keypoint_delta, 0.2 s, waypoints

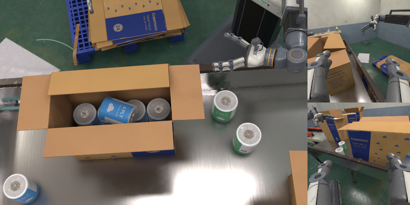R -262 1132 932, 42 40 -81, -89 4 -45, 126, tips 0 -75 146, 12 74 147, -12 74 147. L 161 1110 674, -92 21 32, 35 14 93, 126, tips 0 75 145, 12 -74 147, -12 -74 147. Camera 1580, -7 91 40, 100 7 0

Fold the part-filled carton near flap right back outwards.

R500482500500501500500500500 L500482500
